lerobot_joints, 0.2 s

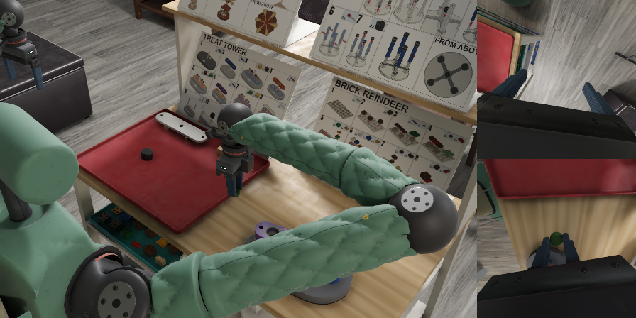R joints 128 54 -113 134 -69 81 -17, 530 -186 118, 1 1 -100, 100 3 1, 25. L joints 122 87 -92 119 107 -115 36, 517 552 226, 0 0 -100, 0 100 0, 110. Torso joints 454. Camera -339 -710 989, 68 40 -61, 52 -86 1
{"right_j1.pos": 128.0, "right_j2.pos": 53.7, "right_j3.pos": -112.7, "right_j4.pos": 133.9, "right_j5.pos": -68.6, "right_j6.pos": 81.0, "right_j7.pos": -17.4, "right_grip.pos": 22, "left_j1.pos": 122.3, "left_j2.pos": 87.1, "left_j3.pos": -92.1, "left_j4.pos": 118.9, "left_j5.pos": 106.9, "left_j6.pos": -115.1, "left_j7.pos": 35.5, "left_grip.pos": 100, "t1.pos": 453.7}

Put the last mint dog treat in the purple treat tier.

{"right_j1.pos": 130.5, "right_j2.pos": 60.6, "right_j3.pos": -113.4, "right_j4.pos": 136.3, "right_j5.pos": -68.0, "right_j6.pos": 85.1, "right_j7.pos": -20.8, "right_grip.pos": 17, "left_j1.pos": 122.3, "left_j2.pos": 87.1, "left_j3.pos": -92.1, "left_j4.pos": 118.9, "left_j5.pos": 106.8, "left_j6.pos": -115.1, "left_j7.pos": 35.5, "left_grip.pos": 100, "t1.pos": 453.4}
